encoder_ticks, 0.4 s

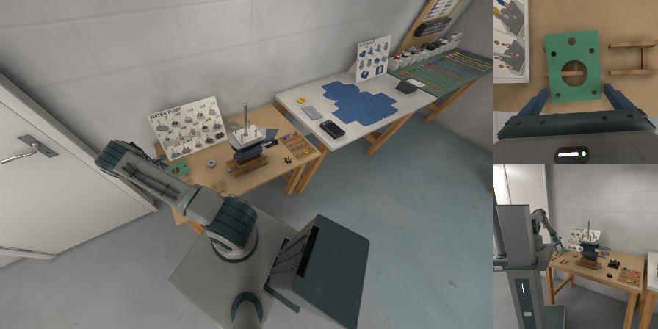R joints -6 76 -18 70 -7 41 124, 644 -130 15, -11 -37 -92, -89 45 -8, 110. Torso joints 596. Base. Head -59 55. Camera -40 88 872, 30 -49 -82, -86 -51 0
1983,2917,1848,2843,1965,2518,3459,110,596,0,0,2048,1375,2672

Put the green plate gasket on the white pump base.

1982,2915,1847,2849,1966,2508,3462,94,596,0,0,2048,1375,2672
